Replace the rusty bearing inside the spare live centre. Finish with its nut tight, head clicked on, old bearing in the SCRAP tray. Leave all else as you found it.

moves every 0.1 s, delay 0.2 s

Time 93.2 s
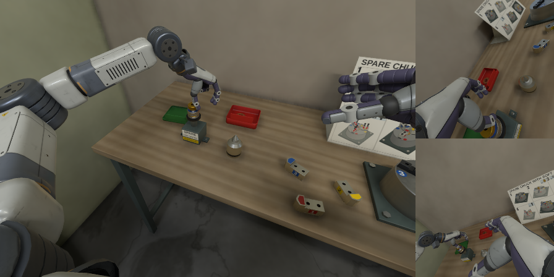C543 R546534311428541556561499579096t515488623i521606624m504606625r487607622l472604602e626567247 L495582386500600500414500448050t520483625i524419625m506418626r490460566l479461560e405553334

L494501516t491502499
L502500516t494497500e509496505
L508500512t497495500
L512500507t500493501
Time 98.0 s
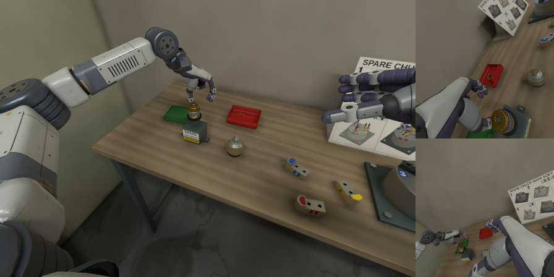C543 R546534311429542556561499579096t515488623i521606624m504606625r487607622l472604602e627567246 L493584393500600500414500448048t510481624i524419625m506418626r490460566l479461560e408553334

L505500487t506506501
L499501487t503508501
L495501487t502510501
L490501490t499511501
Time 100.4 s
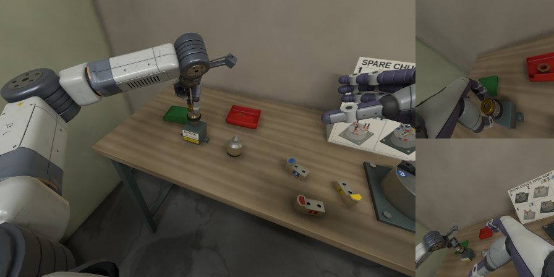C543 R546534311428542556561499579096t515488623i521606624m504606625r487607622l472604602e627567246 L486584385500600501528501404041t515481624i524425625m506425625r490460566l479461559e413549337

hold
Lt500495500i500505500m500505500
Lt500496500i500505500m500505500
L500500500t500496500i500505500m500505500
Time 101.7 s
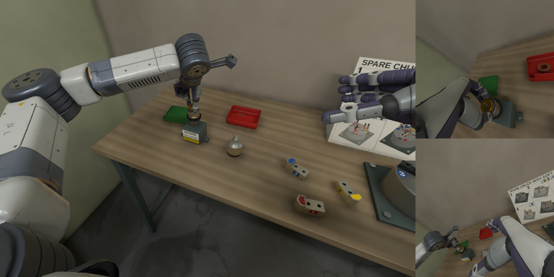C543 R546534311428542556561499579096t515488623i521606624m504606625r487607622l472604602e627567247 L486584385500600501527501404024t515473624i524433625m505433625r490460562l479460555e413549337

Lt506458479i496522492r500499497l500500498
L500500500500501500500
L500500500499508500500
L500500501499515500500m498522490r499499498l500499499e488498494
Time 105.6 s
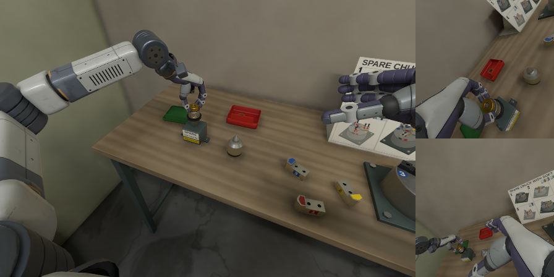C543 R546534311428542556561499579096t515488623i521606624m504606625r487607622l472604602e627567247 L486584385501600501423501436030t520477624i524431625m506432625r490457556l478458551e398553328

L499500500t496503500i500498500r500502507l501502506
Lr500501504l501500503
Lr500500503l500500503
Lt499499500r500500502l500500502
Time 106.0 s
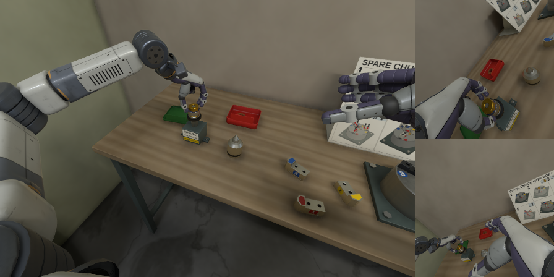C543 R546534311428542556561499579096t515488623i521606624m504606625r487607622l472604602e627567247 L486584385500600501423501436043t516483624i524425625m506425625r490459562l478460556e398553328

Lr500500502
Lr500500502
Lr500500502l500500501
L500495500500499499500r500501501
L500486499500498498500
L503483492498493494500t500512500i500488500m500488500l501501501
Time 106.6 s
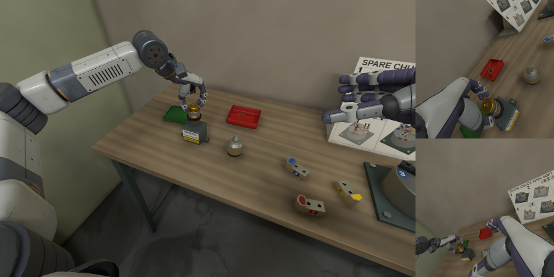C543 R546534311428542556561499579096t515488623i521606624m504606625r487607622l472604602e627567247 L486584385501600501423501436042t515482624i524425625m506425625r490459566l478460559e398553328

L507488482496485488500t500519500i500481500m500481500
L511497474495480483500
L512503471495478481500
L514508472495478480500
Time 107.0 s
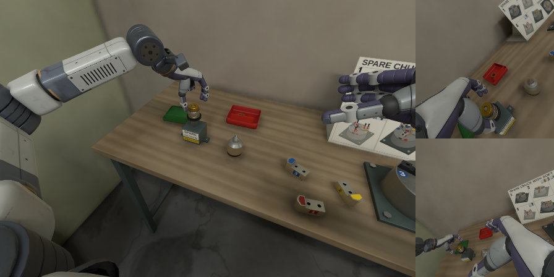C543 R546534311428542556561499579096t515488623i521606624m504606625r487607622l472604602e627567247 L488578380513599498434507425070t515496625i524410626m507410625r490460566l479461560e395552326

L515511474494478480500
L516514476494478480500
L517517477494477481500
L518520480494477481500
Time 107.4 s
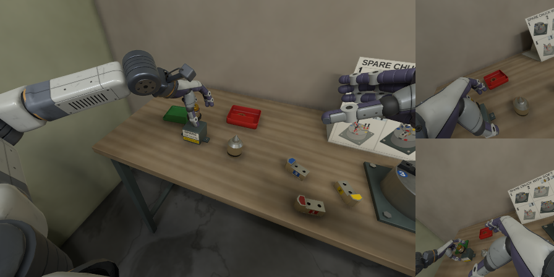C543 R546534311428542556561499579096t515488623i521606624m504606625r487607622l472604602e627567247 L495581369541591500464515408080t515501624i524406625m507406625r490460566l479461560e389555321

L519522483494477480500
L519523488495477480500e514519512
L520525491495477480500e521523516
L519524495495479482500e524524517
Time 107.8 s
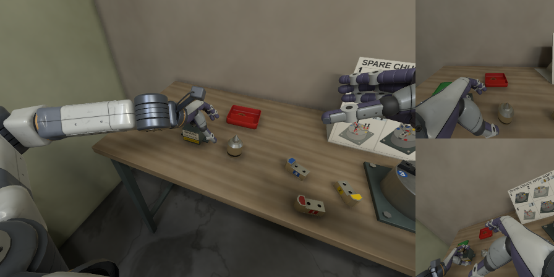C543 R546534311428542556561499579096t515488623i521606624m504606625r487607622l472604602e627567247 L503589361563577510500512401080t515501624i524406625m507406625r490460566l479461560e390561321

L516522498496483484500e524525513
L510515501497487488500e518520508
L505509501498492493500e511513504
L502503501
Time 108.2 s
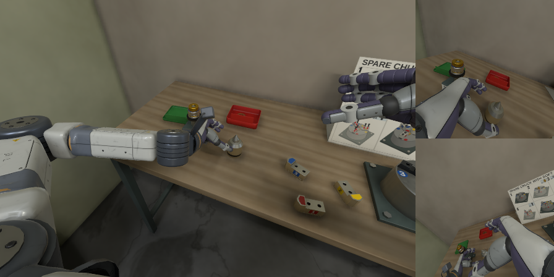C543 R546534311428542556561499579096t515488623i521606624m504606625r487607622l472604602e627567247 L511598360575561524529503404080t515501624i524406625m507406625r490460566l479461560e399570327

hold
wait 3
L500500500
hold
hold
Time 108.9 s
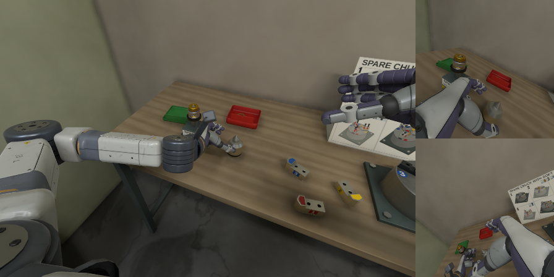C543 R546534311428542556561499579096t515488623i521606624m504606625r487607622l472604602e627567247 L512600360576559527534500406080t515501624i524406625m507406625r490460566l479461560e402574328

L505507502t500496500i499502500m500502500
L509513504t500485501i499508501m500508500r500499498l500499498
L511517504t500495500i500505500m500505500r500499500l500499500
L511517504t500491500i500505500m500505500l500500499
L511515504t501479498i499511500m500511499r500500498l500500498
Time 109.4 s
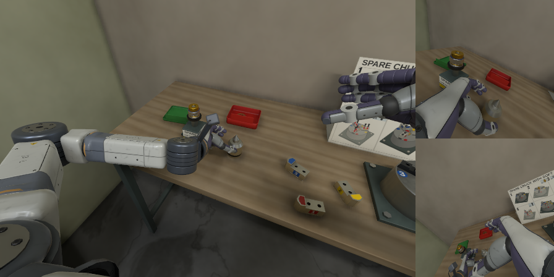C543 R546534311428542556561499579096t515488623i521606624m504606625r487607622l472604602e627567247 L514603361576559527534500406067t515493625i523411626m507411625r490460565l479461559e403575329

L509513504t500503500i500499500m500500501r500501501l500500501
L508513503m500497501
L508512503t499514499m500494500r500500502
L505507501t500506499
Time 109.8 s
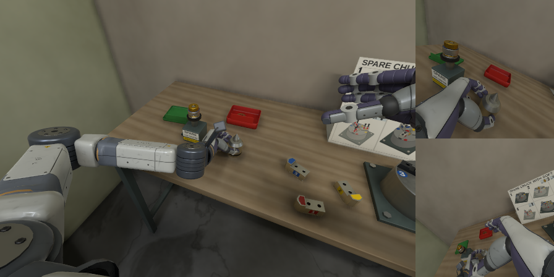C543 R546534311428542556561499579096t515488623i521606624m504606625r487607622l472604602e627567247 L518609363576559527534500406055t515486625i523415626m507416625r490460565l479461559e408580330

Lt500502500
L500500500
Lt500494500i500504500m500505500
Lt500495500
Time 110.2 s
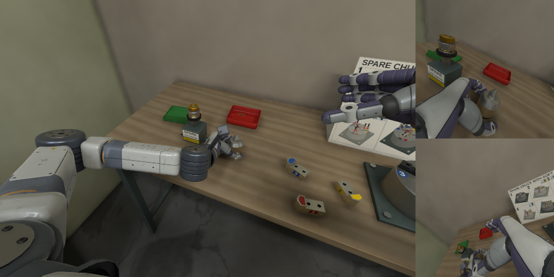C543 R546534311428542556561499579096t515488623i521606624m504606625r487607622l472604602e627567247 L520612363576559527534500406069t515495624i524412626m507412625r490460566l478460560e410582331

Lt500496500i500504500m500505500
Lt500496500i500504500m500505500
Lt500496500i500504500m500505500
Lt500496500i500505500m500505500
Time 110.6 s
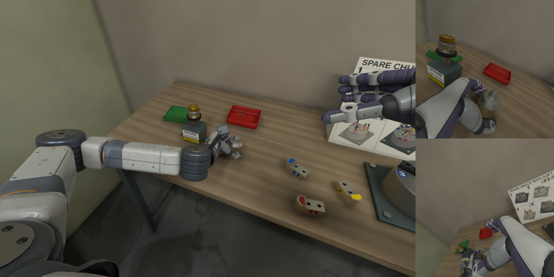C543 R546534311428542556561499579096t515488623i521606624m504606625r487607622l472604602e627567247 L520612363576559527534500406059t515491624i524416626m506417625r490460566l478460560e410582331

Lt500496500i500505500m500499500
Lt500496500i500505500
Lt500496500i500505500
Lt500493499i500504499m500504499r500500499l500500499
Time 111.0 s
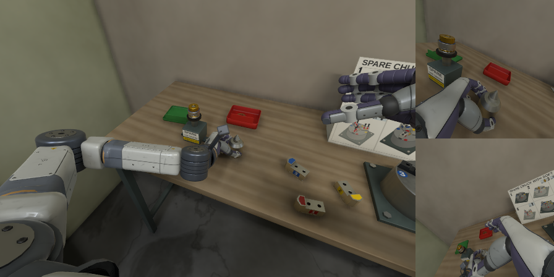C543 R546534311428542556561499579096t515488623i521606624m504606625r487607622l472604602e627567247 L520612363576559527534500406050t515486624i524421626m506420625r490460566l478460560e410582331

Lt502475495i499512498m499514497r500500497l500500498
Lt504460487i498521495m499521494l501500497
Lt504456484i498525494m499520494r500500497
Lt505455483i498527493m500521493r500500497l501499498
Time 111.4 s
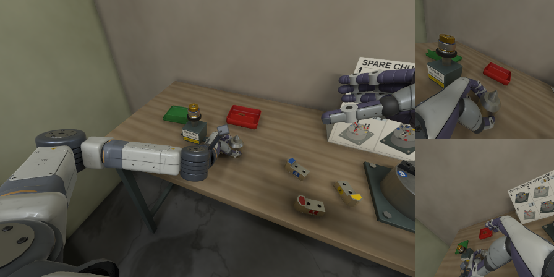C543 R546534311428542556561499579096t515488623i521606624m504606625r487607622l472604602e627567247 L520612363576559527534500406045t515483624i524422625m506423624r490460564l478460558e410582331

Lm500522493r500500497l500500498
Li497527493r500500497l500500498
Lr500500497l500500498
hold
L500494500i497526493m499521494r500499497l500499498
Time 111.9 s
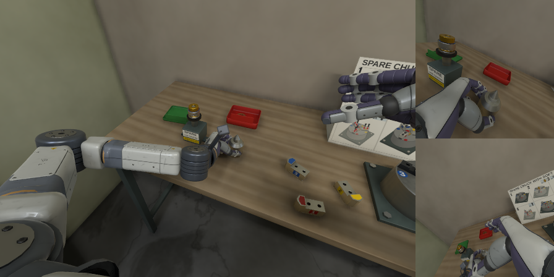C543 R546534311428542556561499579096t515488623i521606624m504606625r487607622l472604602e627567247 L520612363576559527534500406043t515482624i525423625m507424624r490460561l479460555e410582331

L499485500500499500500e501491504
L496471502500497500500e499486505
L490459505501495500500t508455482m499521493r499499499l500499498e497482504
L482452509501493500500e492478502
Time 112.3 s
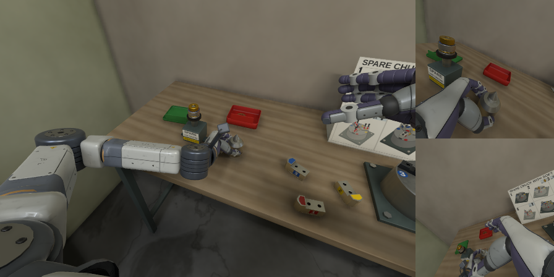C543 R546534311428542556561499579096t515488623i521606624m504606625r487607622l472604602e627567246 L520610363576559527534500406043t513482624i524424625m507424625r491459557l479459553e410580331

L476452512500492500500e488476500
L472454515500492499500r500498499e484477496
L469458517500492499500e482478493
L467461519500492500500e480480491
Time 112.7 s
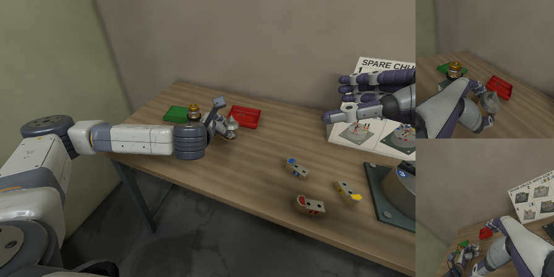C543 R546534311428542556561499579096t515488623i521606624m504606625r487607622l472604602e627567246 L513592367573559534543500410043t514482624i524424625m506424625r490458556l478458551e407572332

L465463520500492500500e479482489
L463469521501492500500e477484486
L460477522501492500500
L465490519500494500500
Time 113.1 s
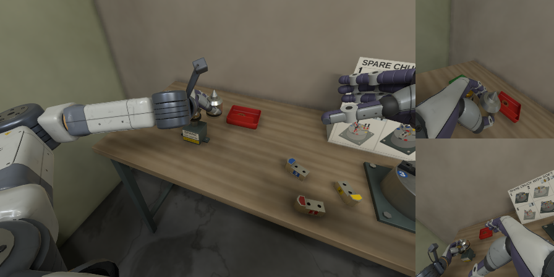C543 R546534311428542556561499579096t515488623i521606624m504606625r487607622l472604602e627567246 L500576375569559542553499415043t514482624i524424625m506424625r490457556l478458551e399564329

L478505512500495500500
L490511505t509455482m499522492
L497508501500498500500
L499503500
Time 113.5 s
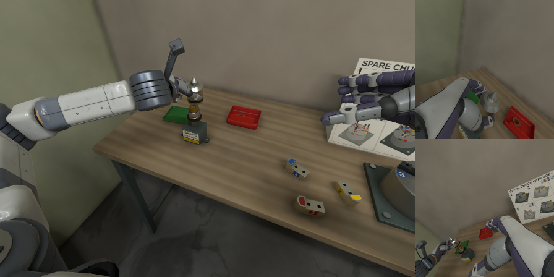C543 R546534311428542556561499579096t515488623i521606624m504606625r487607622l472604602e627568246 L486572384565559549560500420043t514482624i524424625m506424625r490457556l478458551e391561323

hold
hold
Lt505454482i497526493m500520493
hold
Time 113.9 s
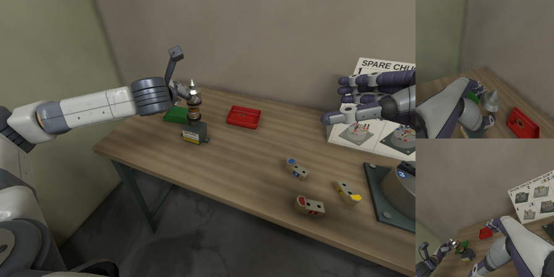C543 R546535311428542556561499579096t515488623i521606624m504606625r487607622l472604602e627567246 L485575384564559550562500421043t517483625i524423625m505425625r490457556l478458551e391562322

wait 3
L500498499
hold
hold
L499503498t504455482
L499508497
L499512497
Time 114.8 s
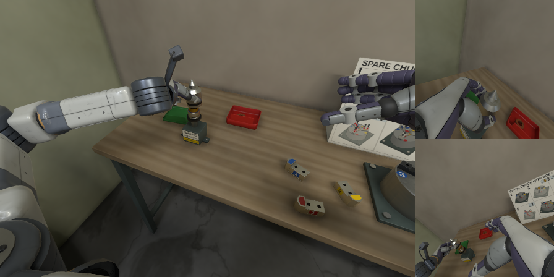C543 R546535311428542556561499579096t515488623i521606624m504606625r487607622l472604602e627567246 L485575384564559550562500421043t516483625i523423625m505425625r490457556l478458551e391562322

L500512499
L500512499
L500511499
L500508499
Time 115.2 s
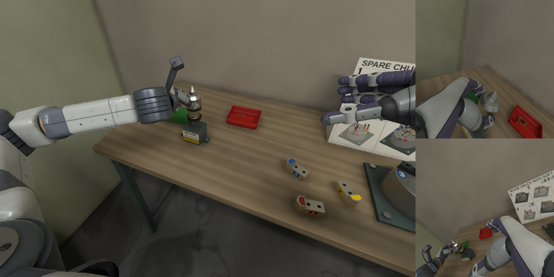C543 R546535311428542556561499579096t515488623i521606624m504606625r487607622l472604602e627567246 L485580384564559550562500421043t515482624i523423625m505424625r490457556l478458551e390563321

hold
hold
hold
hold
